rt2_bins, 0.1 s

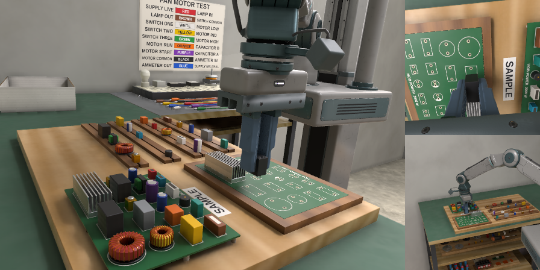R 534 463 75, 0 -1 -100, 99 13 0, 16. Camera 784 785 216, -45 -86 -26, -89 45 6

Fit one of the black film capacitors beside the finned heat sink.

0 128 128 124 128 128 128 255
